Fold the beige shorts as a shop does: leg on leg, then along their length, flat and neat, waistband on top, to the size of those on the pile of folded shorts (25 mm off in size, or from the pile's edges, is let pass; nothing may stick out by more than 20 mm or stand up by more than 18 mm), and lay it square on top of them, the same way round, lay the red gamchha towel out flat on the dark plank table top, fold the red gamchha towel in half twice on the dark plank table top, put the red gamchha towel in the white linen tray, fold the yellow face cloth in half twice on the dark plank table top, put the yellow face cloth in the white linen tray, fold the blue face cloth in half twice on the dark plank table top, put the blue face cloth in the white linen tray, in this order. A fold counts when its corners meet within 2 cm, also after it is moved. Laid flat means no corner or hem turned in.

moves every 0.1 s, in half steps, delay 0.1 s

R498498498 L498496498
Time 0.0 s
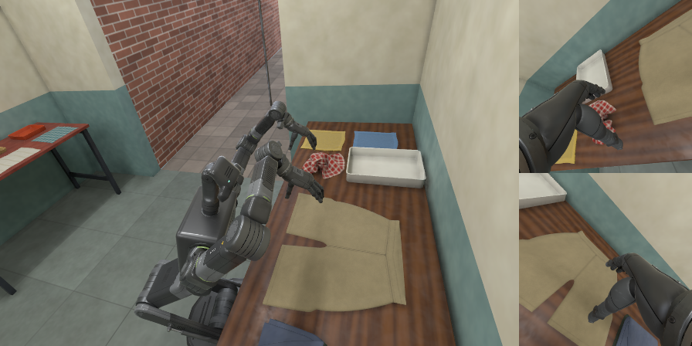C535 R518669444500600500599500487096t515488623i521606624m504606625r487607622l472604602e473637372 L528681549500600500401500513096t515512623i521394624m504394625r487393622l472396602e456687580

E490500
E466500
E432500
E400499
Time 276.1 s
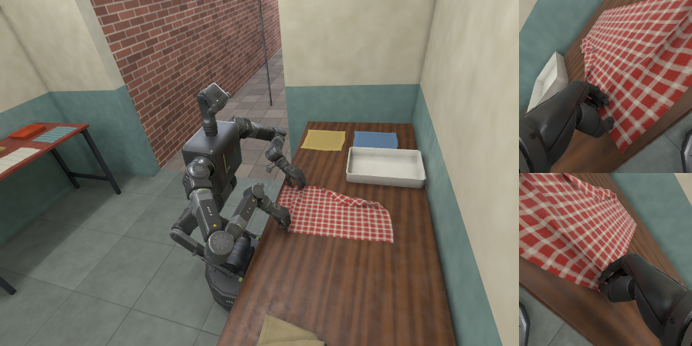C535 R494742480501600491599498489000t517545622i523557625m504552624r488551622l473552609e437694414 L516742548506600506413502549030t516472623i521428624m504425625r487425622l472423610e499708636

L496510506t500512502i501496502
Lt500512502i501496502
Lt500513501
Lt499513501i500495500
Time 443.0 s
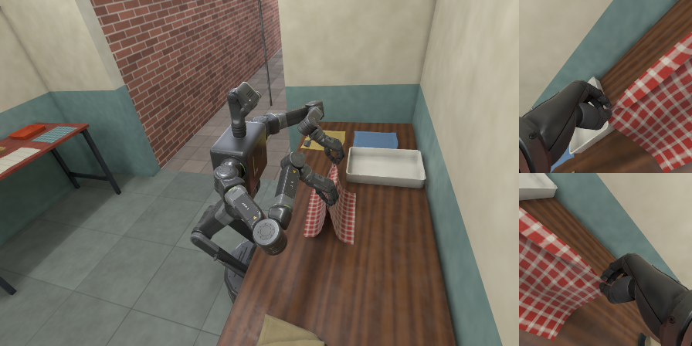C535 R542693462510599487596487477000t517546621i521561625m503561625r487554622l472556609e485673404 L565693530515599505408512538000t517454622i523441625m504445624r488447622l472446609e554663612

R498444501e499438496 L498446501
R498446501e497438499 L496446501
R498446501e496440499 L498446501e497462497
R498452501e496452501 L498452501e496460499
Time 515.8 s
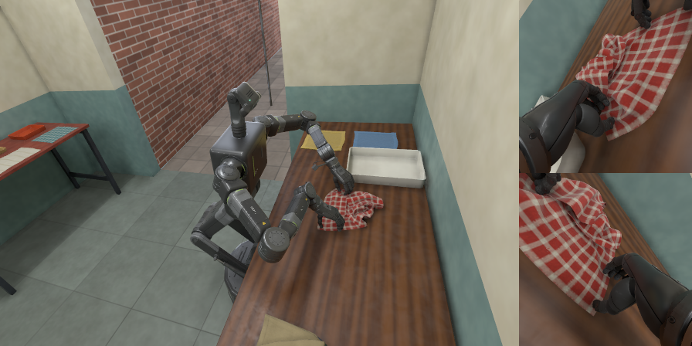C535 R548742473499600491599500490059t515510624i521584625m504584625r488585622l473586609e486690409 L575742529509600502441504581024t515471624i520431625m504431625r487435622l472433609e543684625

Lr500502500l500502500
Lm500501500
R497508499 Li500502500m500501500
Rt501501500i501501500 Lm500501500r500501500l500501500
R497506499
Ri501501500
Rt501501500
hold
L497508503
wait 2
R498498501
R499492503
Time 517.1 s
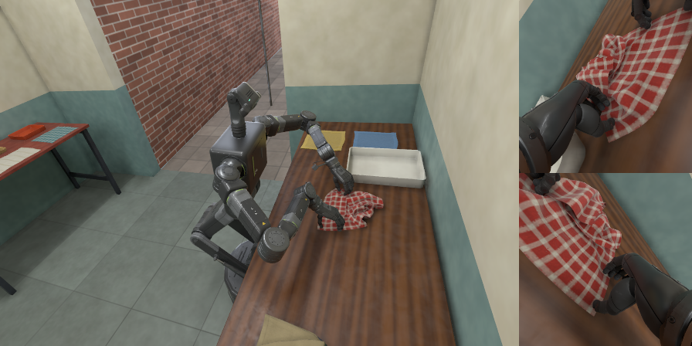C535 R548742473499600491599500489060t515509624i521584625m504584625r488585622l473586609e486690409 L575742529509600502441504581025t515473624i521432625m504433625r487438622l472436609e543684625

R498486507
R498484513
R497492518
R498500520
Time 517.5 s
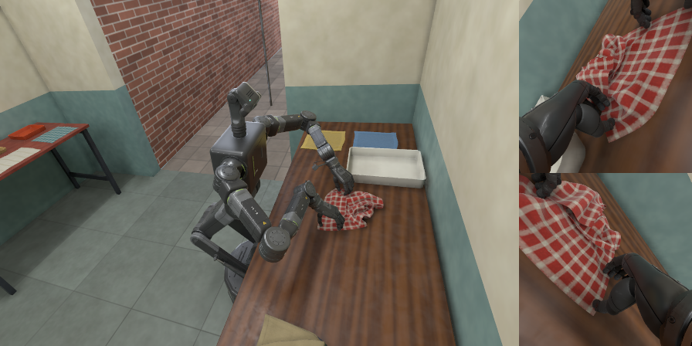C535 R547740474499600491599500490059t515510624i521584625m504584625r488585622l473586609e487690409 L575742529509600502441504581025t515473624i521432625m504433625r487438622l472436609e543684625

R498510513
R498514507
hold
hold
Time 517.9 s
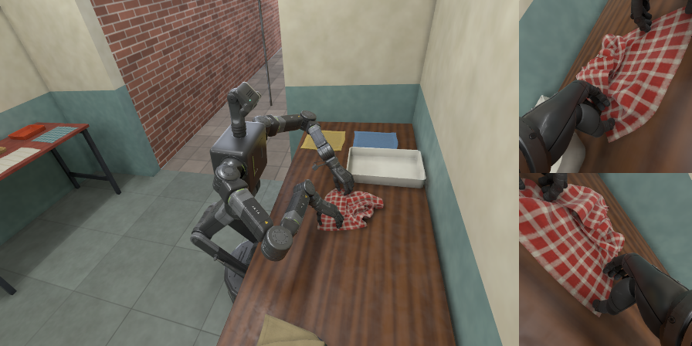C535 R547741477499600491599500489059t515510624i521584625m504584625r488585622l473586609e489691411 L575742529509600502441504581025t515473624i521432625m504433625r487438622l472436609e543684625

hold
R500502500t499500500i499500500
R500504500
R499506498t500499500
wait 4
Ri500500501m501500500
R497508499t500500501
hold
R497508499i501501500
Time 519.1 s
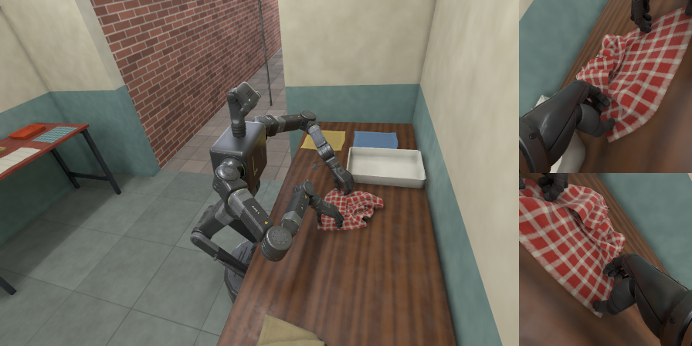C535 R548742477500600491599499490059t515509625i521583626m505584625r488585622l473586609e489692411 L575741529509600502441504581025t515473624i521431626m504433625r487438622l472436609e543684625

Rt501500500m499500500
Rt501502500m499499500r500495500l500496500
Rt501508499i500497499m500497499r500494500l500495500
Rt501513499i500494500m500496500
Rt501514499i500493500m500496500r500497500l499497500 Lt500501500
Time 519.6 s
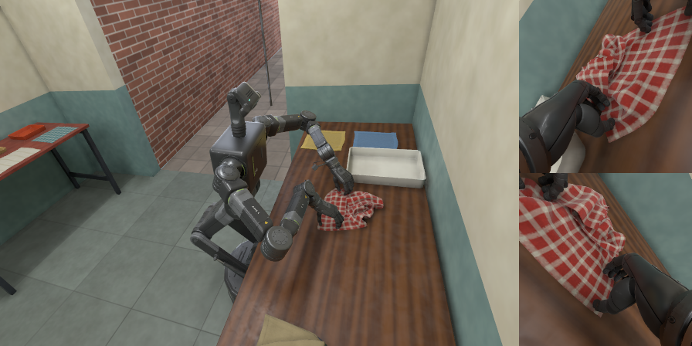C535 R547742477499600491599500489056t515512624i521583625m504582625r488580622l473582609e489692411 L575741529509600502441504581025t515473624i521431626m504433625r487438622l472436609e543684625

R495506497t501515498i500490499m500494499r500496500l499496500 L497508503500500500500t500502500i500501500m500499500r500498500l500498500
R493506498t501509498m500494499r500494500l500494500 L495508504t500503500i500499500m500498500r500494500l500494500
R491506499t500503500m500495500r500494500l500494500 L496508506500500500500t500504501i500498500m500496500r500491500l500491500
R490506501i500495500r500495500l500495500 L496508506499500498500t500503501i501500500m500499500r500495500l500495500
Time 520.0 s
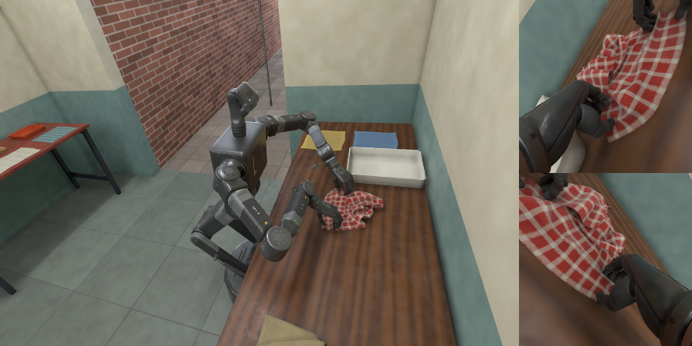C535 R547742477500600491599500489034t516527623i521576624m504575624r488574622l472576609e489692411 L575742529510600501441505581027t515473624i521431625m504432625r487434622l472432609e543684626

R490506501t500496501i500497501r500499500l500499500 Lr500498500l500498500
R489508499t500494501r500502500l500502500 L495508504500500500500t500502501i500502500m500502500r500502500l500502500
R489508499t500493501i500499500m500501500r500503500l500503500 Lt500497500i500503499m500501500r500505500l500505500
R487508500t500497501i500497500m500498500r500500499l500500499 L496508506t501491498i499506498m500502499r500505500l500505500
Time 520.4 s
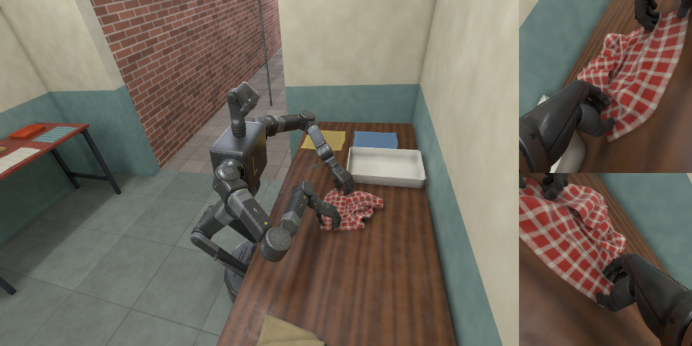C535 R546742477500600491599499490036t515524623i521576625m504573625r488573622l472575609e488692411 L574741530511599500441506581025t515471624i521431626m504432625r487431622l472430609e543684627

R487508500499500504500t500502500m500499500r500496500l500496500 Lt502483495i499510498m500504499r500504500l500504500
R487508500t501511498i500492499m500497500 Lt503478492i500512497m500506498
R489510499t502522494i500486497m500495499 Lt503478491i500512496m500507498r500502500l500502500
R487510500t503530489i500480496m500492498r500498500 L496504501t502485493i500510496m500506498r500503500l500503500
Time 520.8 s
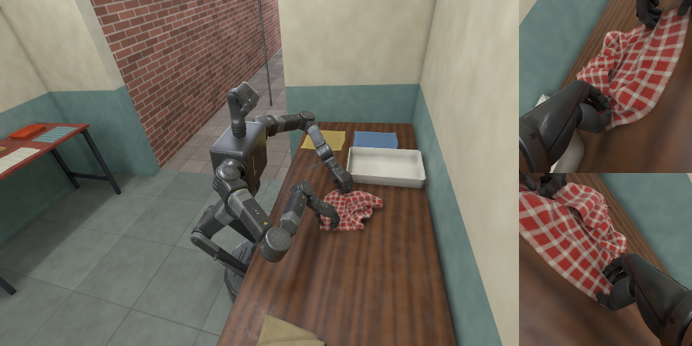C535 R545742477500600491599499490028t516530623i521574625m504571625r488570622l472572609e488692411 L574742530510599500441506581001t517455619i521441623m504436623r487436622l472434609e542684627

R487508500t502523491i500482496m500492498r500497500l500497500 L495506504t501486494i499510497m500505499
R487504500t501511496m500493499r500495500l500495500 Lt501485493i499511497m500505499r500503500l500502500
R489504499t501510496i500488497m500494499r500495500l500494500 L497508503i500512496m500505499l500502500
R490506501m500495499r500495500l500495500 L497508503t502483492i500514496m500506499r500503500l500503500
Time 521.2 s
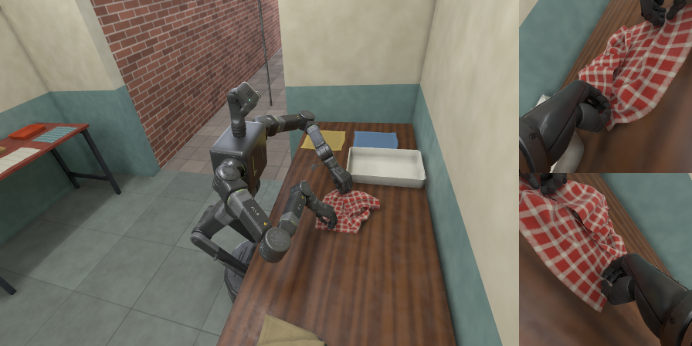C535 R543742477499600491599500490000t517550617i521563623m504562623r488565622l472567610e487692411 L574742531511599500441506581000t517454619i520440624m504439623r487440622l472437609e542684627

R490508501t501511495i499486496m500495499r500496500l500496500
R489508499t501512494i499485496m500495499r500497500l500497500 L495508504t502482491i499515495m500506498
R489508499t501513494m500495499r500497500 Lt502480490i500516494m501507497r500502500l500502500
R487508500t501514493i499483495m501494498l500498500 L496510506i500516494
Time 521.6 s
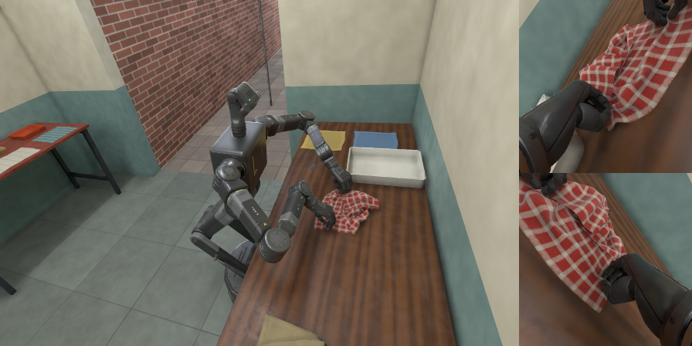C535 R543742477500600491599499489000t517550618i521563624m504560623r488561622l472562609e487693410 L574742531511599500441507581000t516454620i520441624m504440624r487442622l472440609e542684628

R487510500t501515492r500498500l500498500 Lt502480489m500508497
R487510500i500482494m500493498r500498500l500497500 Lt502479489i499517494m500508497r500501500
R487508498t502516492 L495508504
R485508499i500481494 Lr500501500l501501500
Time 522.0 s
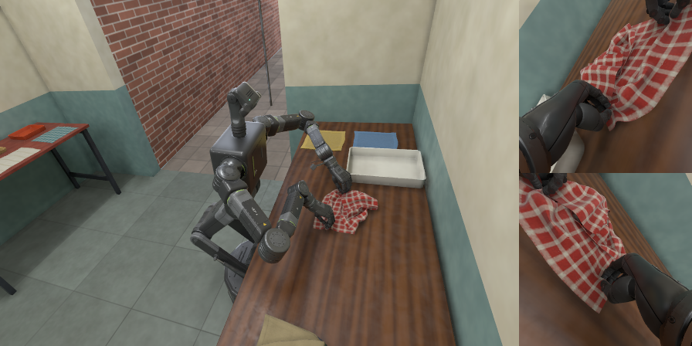C535 R542742477500600491599499489000t517550618i521563625m504558624r488558622l472559610e487693410 L574742531511599499441507581000t517454620i521441625m504441624r487444622l472442609e541684628

Rt501516491r500498500l500499500 L495510504i498518493m500508497r500501500
Rt501517491i498480493m501493497l500499500 Lt502478488l500501500
Rl500498500 Lr500501500l500501500
Rm501493497r500499500 Lm501508497
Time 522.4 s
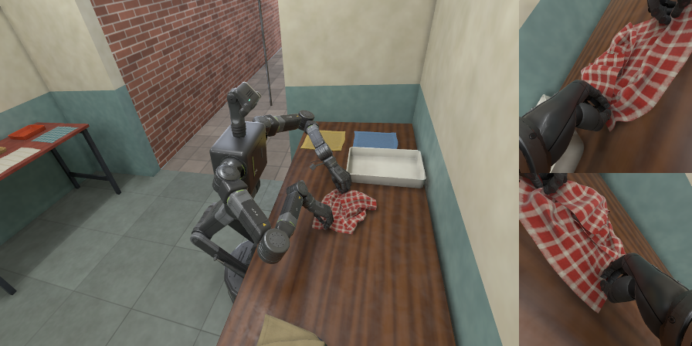C535 R540742477500600492599499490000t518551619i521563625m504557624r488556622l472558609e486693410 L573742531511599499442507581000t516454620i519441625m503441624r487445622l472443609e541684628

Rt502518490i499479492
Li501519493
hold
Lm500509496
R495504497 L497504503r500501500l500501500
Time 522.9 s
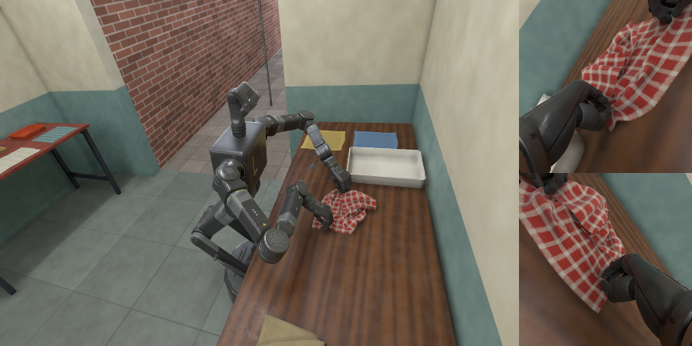C535 R540742477500600491599499490000t517551619i521563625m504558624r488555622l472557609e486693410 L573742531511599499441507581000t517454621i521441625m504441625r487446622l473443609e541684628

R495498497 L497500503t502477488
R496490499 L496490501
R497482499 L496482501
R500476500m500492497r500499500 L498476501t502478488i498520492l500501500
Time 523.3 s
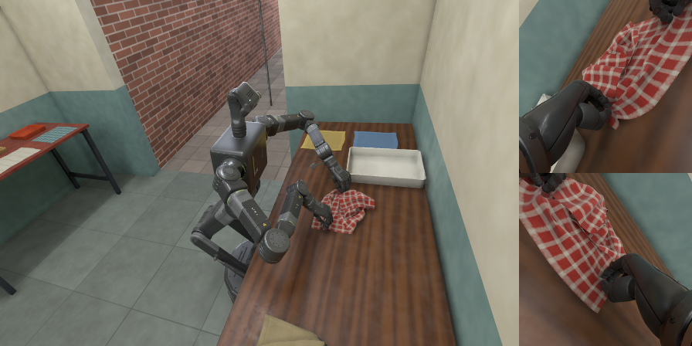C535 R540741477498600491599501489000t517551619i521563625m504558624r488555622l472557609e486693410 L573741532510599500441506581000t517452620i522440625m503445623r487447622l473444609e541684628

R499476498 L498476501500498500500m501506498r500501500
R499478498499500498500 L498476501502496499500
R501478497499502496500 L498478501501494497500i500521492
R503478497l500499500 L498478501501492497500t503477487
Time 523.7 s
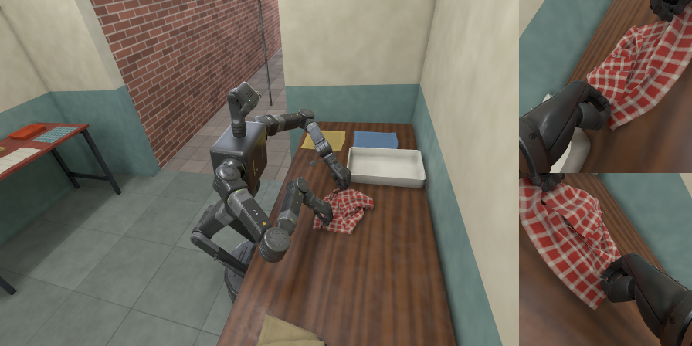C535 R540736477499600491599500489000t517551619i521563626m503557624r488554622l472557609e487691410 L573737532510599501440505580000t517452621i520440626m504445624r487447622l472445609e542682629

R503480497499502496500 L496482501501490497500m501506497l500501500
R503482497499502496500 L494482502501488497500m501506497r500501500
R505484496498502494500 L496484501501488497500
R505486496498502494500 L496484501501486497500
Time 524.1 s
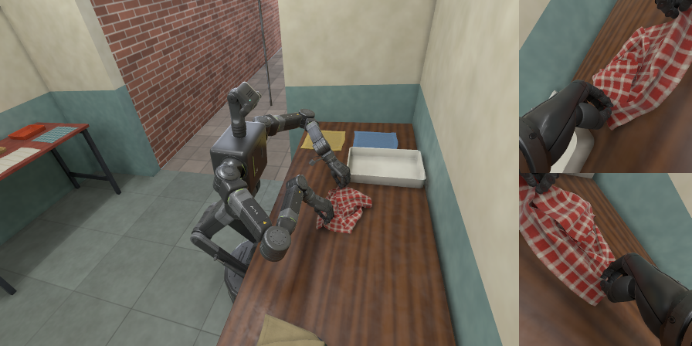C535 R541733476501600490599497488000t517551619i521563626m503557624r488554622l472556609e488690410 L573733532512599503434506575000t518451620i525441626m505446624r487448622l472446609e542681628

R505486496498502494500 L496486501501486497500m500506497
R505490496498502494500 L496488501501488497500
R505492496 L494492502501490497500
hold
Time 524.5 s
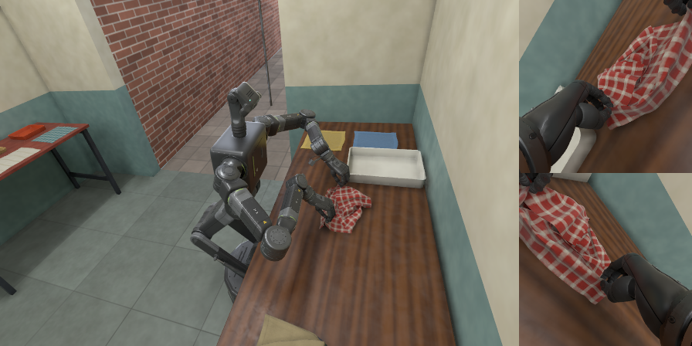C535 R543731476505599489599493487000t517551619i521563626m503557624r488554622l472556609e488689410 L572731533513599504428506569000t518451620i525441626m504446624r487448622l472446609e543682627

hold
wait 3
R496498501
hold
R496498501499500498500
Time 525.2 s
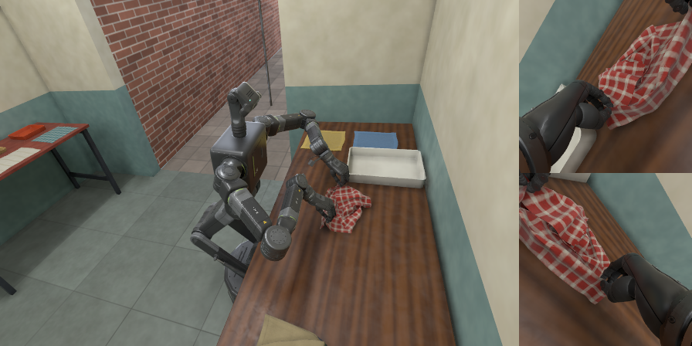C535 R543730476505599489599493487000t517551619i521563626m503557624r488554622l472556609e488689410 L572731533513599505427507568000t518451620i525441626m504446624r487448622l472446609e543682626

hold
hold
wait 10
R503486495499500498500 L497484499497494499500
R506470492499500496500 L497466499496488495500
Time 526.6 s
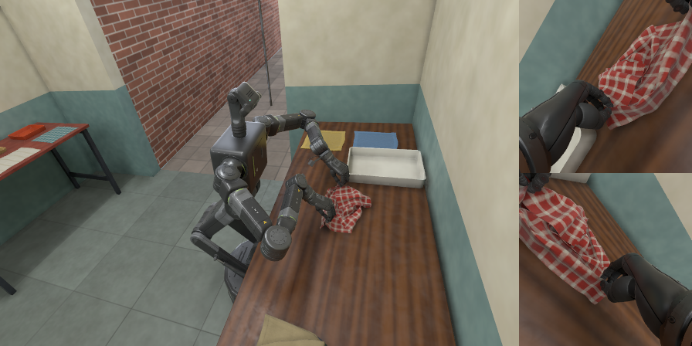C535 R543730476506599488599493487000t517551619i521563626m503557624r488554622l472556609e488689410 L572731533513599505427506568000t518451620i525441626m504446624r487448622l472446609e543682627

R510450486498500492500e503470491 L497444497495482491500
R513436483497500490500e505462488 L497430497494478489500
R517428482496500489500e503462489 L494422496492478490500e518476484
R517428482498500486500e499466492 L494420496492478490500
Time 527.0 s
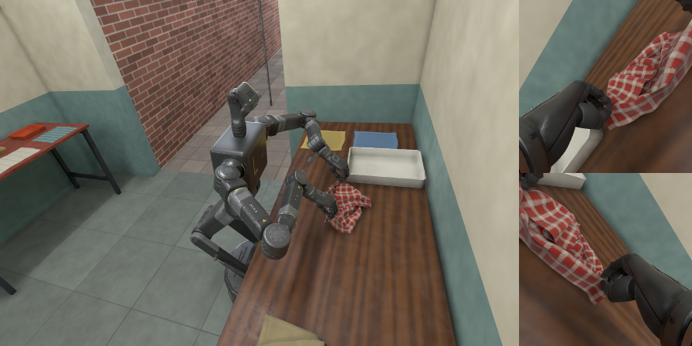C535 R545722473510599487598488487000t517551619i521563626m503557624r488554622l472556609e489684408 L572722532518598503421512560000t518451620i525441626m504446624r487448622l472446609e545681625

R515430482496500487500e499466492 L495422497492482490500
R515430482496500487500e499466492 L495424497494486487500
R516430484496500487500i499479492 L497424497494490487500
R516428484496500487500 L496424495494494487500
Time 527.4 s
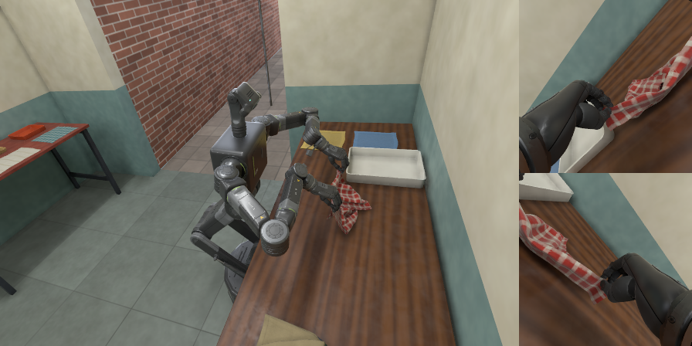C535 R549709470518597485597479487000t517551619i521563626m503557624r488554622l472556609e489678406 L572707532525597501415521548000t518451620i525441626m504446624r487448622l472446609e548675622

R514430485495500485500 L500424494495498485500
R515430487495500485500t502519489 L502424493494500483500
R513430487494500483500 L506426492494500483500
R512432486494500483500 L510426492495500485500e507468489
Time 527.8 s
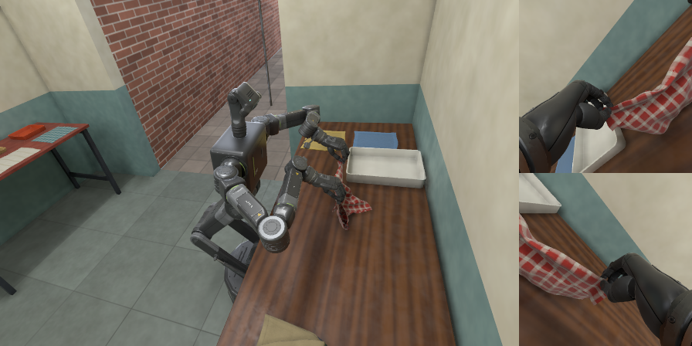C535 R553695467528594482595470488000t518550619i521563626m503557624r488554622l472556609e489672405 L572692530534594498416531545000t518451620i525442626m504446624r487448622l472446609e550671619

R512432486494502483500 L515428489495500485500e508468487
R513434487494500483500e496468495 L517426488494500483500e506470487
R513432487494500483500 L519426488494500481500e506472487
R513430487494500481500 L520428489494500481500
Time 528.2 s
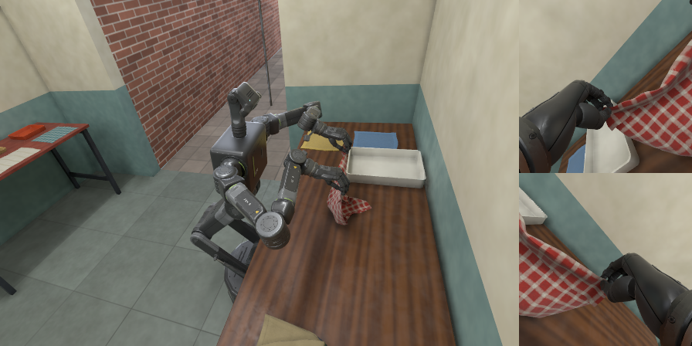C535 R556682464538590478590459489000t518550619i521563626m503557624r488554622l472556609e488666405 L576678528544590494420542544000t518451620i525442626m504446624r487448622l472446609e552665617

R513430489494500483500 L519428488494500483500
R513432489494500483500 L519428488494500483500
R515430489496500482500 L519426488494500483500
R515430489494500483500 L518426490494500483500
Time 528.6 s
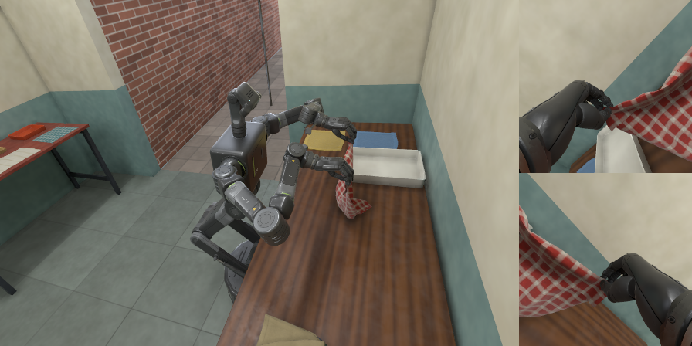C535 R560668461548584475585448491000t518550619i521563626m503557624r488554622l472556609e488661404 L581664526554584491426552542000t518451620i525442626m504446624r487448622l472446609e553660614

R515430489495500485500 L518428490495500485500
R516430491495500485500i499479492e498472501 L518428490495500485500e503470489
R517430488495500485500 L518428490495500485500
R517430488495500485500 L516428491495500485500
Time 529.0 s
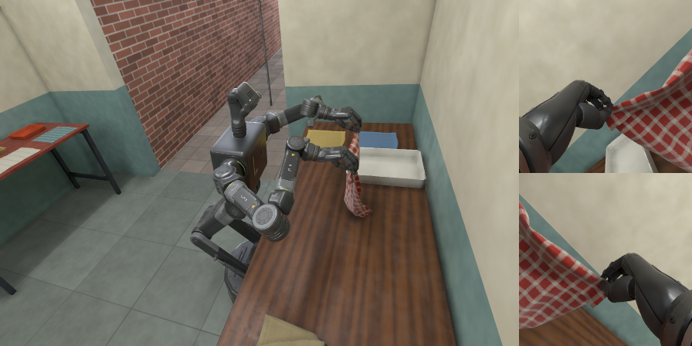C535 R564655459557577472579439492000t518550619i522562626m504557624r488554622l472556609e488657404 L585649523563577489432561540000t518451620i525442626m504446624r487448622l472446609e554655611

R518430490495500485500r500499500 L518428490495500485500
R520428489495500485500m501492496 L520428489495500485500
R520428489495500485500 L520428489495500485500
R520428489495500485500e501478504 L520428491495500485500
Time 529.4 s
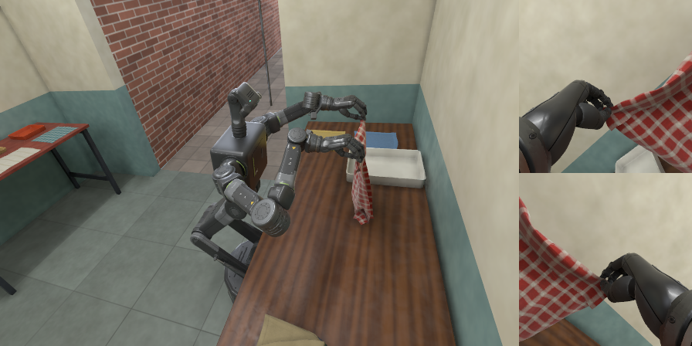C535 R568641456564570470573431495000t518550619i523562626m504557624r488554622l472556609e488653405 L589635521570570486438569538000t518451620i525442626m504446624r487448622l472446609e554650608

R518428490495500485500e502476506 L520428491495500485500
R520428489495500485500e502476506 L518428492495500485500
R520428491498500486500 L518430490496500487500
R520428491496500487500 L520432491496500487500
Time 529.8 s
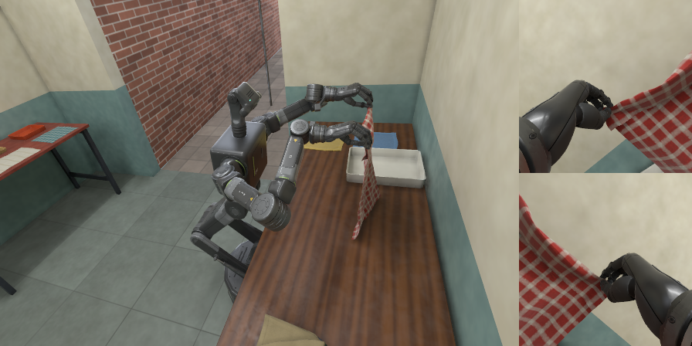C535 R573627454571563468566425497000t518550619i523562626m504556624r488553622l472556609e489648406 L594621519576563484445576536000t518451620i525442626m504446624r487448622l472446609e555646605

R517440493496500489500 L518442490496500489500e499480485
R513456494497500490500 L513458494497500490500e497480490
R506474498 L503474497e498488494
hold
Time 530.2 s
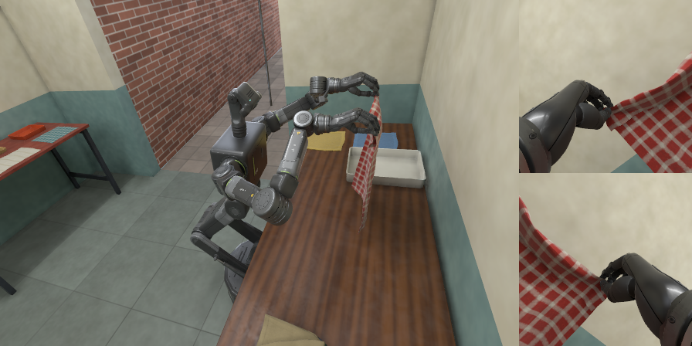C535 R577615452575557466560420499000t518550619i523562626m504556624r488553622l472556609e490644408 L598610517581557483451580534000t518451620i525442626m504446624r487448622l472446609e554641602

L499496503
hold
hold
hold
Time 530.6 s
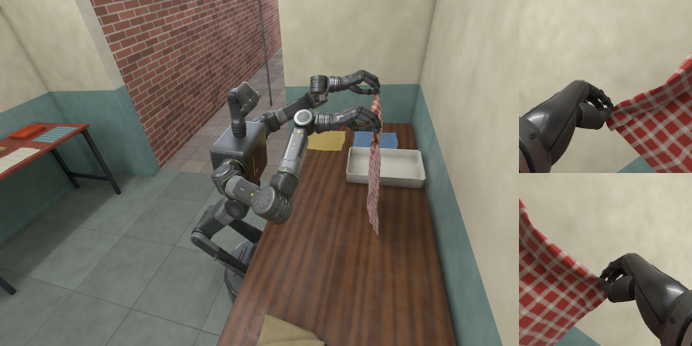C535 R577614452576556466559419499000t518550619i523562626m504556624r488553622l472556609e490644409 L598609517581556483452581534000t518451620i525442626m504446624r487448622l472446609e554641602

L496498501
hold
hold
hold
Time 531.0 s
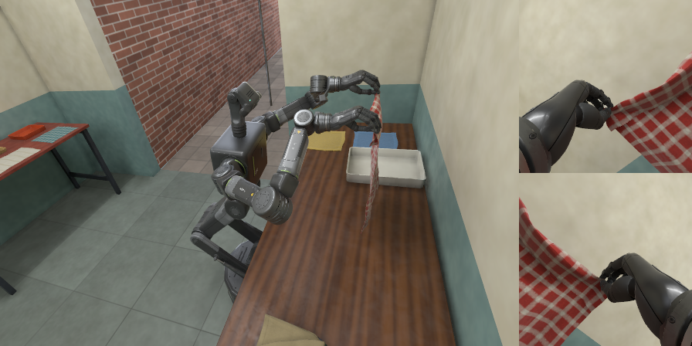C535 R577614452576556466559419499000t518550619i523562626m504556624r488553622l472556609e490644409 L598609517581556483452581534000t518451620i525442626m504446624r487448622l472446609e554641602

hold
hold
hold
hold
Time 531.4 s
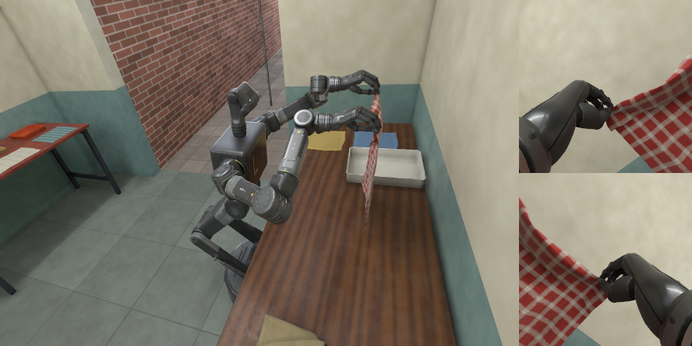C535 R577614452576556466559419499000t518550619i523562626m504556624r488553622l472556609e490644409 L598609517581556483452581534000t518451620i525442626m504446624r487448622l472446609e554641602

hold
hold
hold
hold
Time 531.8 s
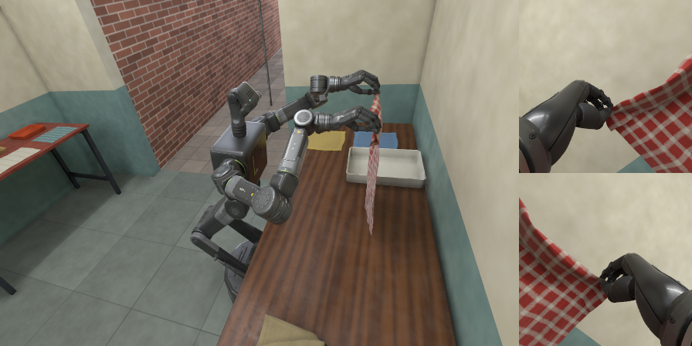C535 R577614452576556466559419499000t518550619i523562626m504556624r488553622l472556609e490644409 L598609517581556483452581534000t518451620i525442626m504446624r487448622l472446609e554641602

R508498498 L508498498
R521498493499500498500 L521498493499500498500
R538500488499500496500 L538500488499500496500
R549502484 L549502484499500496500
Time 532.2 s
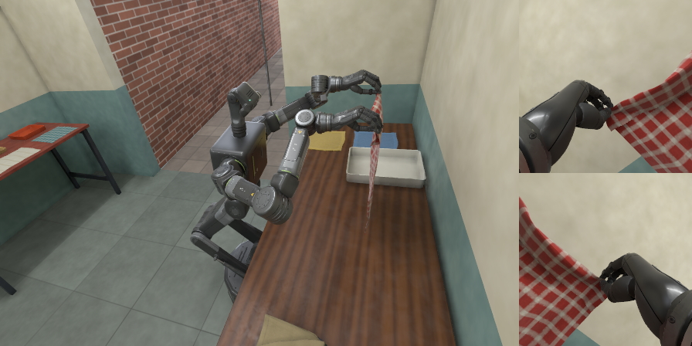C535 R579614452576556466559419499000t518550619i523562626m504556624r488553622l472556609e491644409 L600609516581555483452581534000t518451620i525442626m504446624r487448622l472446609e555641602

R553502483499500496500 L554502485499500496500
R553500483498500494500 L554500485498500494500
R553500483498500494500e516510510 L554500485498500494500e506504485
R553498483498500494500e517504513 L553500483498500494500e507502483
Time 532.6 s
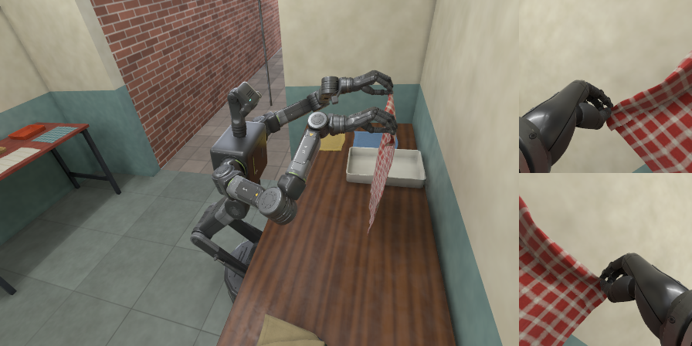C535 R590615448577554466557418499000t518550619i523562626m504556624r488553622l472556609e494647411 L611609513583553482454582533000t518451620i525442626m504446624r487448622l472446609e556644598

R553498483498500494500e517504513 L551496483e506506479
R553498483498500494500 L553498483498500494500e508510472
R553502483498498494500 L554500485t502478488
R553500481498500494500 L553500483498500494500
